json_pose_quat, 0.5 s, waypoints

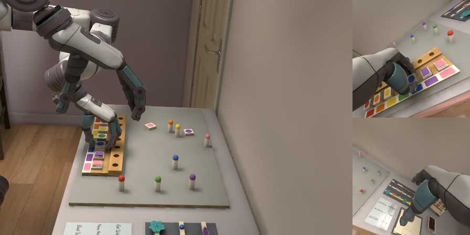R 617 -560 389, 0 0 -100, 100 0 0, 119, tips 21 -14 152, 30 130 154, 6 130 155. L 575 -121 51, 2 0 -100, -100 0 -2, 30, tips 21 -31 153, 35 -81 155, 10 -82 154. Base. Camera 691 -1271 722, 10 89 -44, 99 -7 8
{"right": {"position": [0.617, -0.560, 0.389], "rotation": [0.001, 0.706, 0.708, 0.001], "gripper": 0.119, "thumb": [0.021, -0.014, 0.152], "index": [0.030, 0.130, 0.154], "middle": [0.006, 0.130, 0.155]}, "left": {"position": [0.575, -0.121, 0.051], "rotation": [0.005, -0.706, 0.708, -0.006], "gripper": 0.030, "thumb": [0.021, -0.031, 0.153], "index": [0.035, -0.081, 0.155], "middle": [0.010, -0.082, 0.154]}, "base": [0.000, 0.000, 0.000]}

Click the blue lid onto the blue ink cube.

{"right": {"position": [0.616, -0.559, 0.389], "rotation": [0.000, 0.707, 0.707, 0.000]}, "left": {"position": [0.575, -0.121, 0.055], "rotation": [0.005, -0.705, 0.709, -0.005], "gripper": 0.044, "thumb": [0.021, -0.026, 0.152], "index": [0.034, -0.089, 0.155], "middle": [0.009, -0.090, 0.155]}, "base": [0.000, 0.000, -0.001]}
